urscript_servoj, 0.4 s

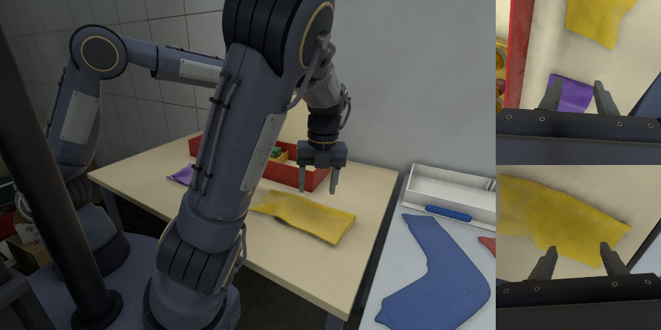R joints -9 7 -19 105 -19 66 -19, 387 -323 99, 0 0 -100, 29 -96 0, 65. L joints -61 46 -29 75 5 76 -48, 421 -100 129, 0 -1 -100, -99 -10 0, 46. Torso joints 363. Base. Camera -175 -413 433, 80 41 -44, 44 -90 -3
servoj([-0.1517, 0.1242, -0.3304, 1.8350, -0.3337, 1.1455, -0.3398]) # right
rq_move(105) # right
servoj([-1.0730, 0.7994, -0.5069, 1.3071, 0.0898, 1.3241, -0.8353]) # left
rq_move(148) # left
set_torso([0.363])
set_base([0.000, 0.000, 0.0000])

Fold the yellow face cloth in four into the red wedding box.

servoj([-0.1948, 0.1471, -0.3345, 1.8689, -0.3333, 1.1093, -0.0033]) # right
rq_move(104) # right
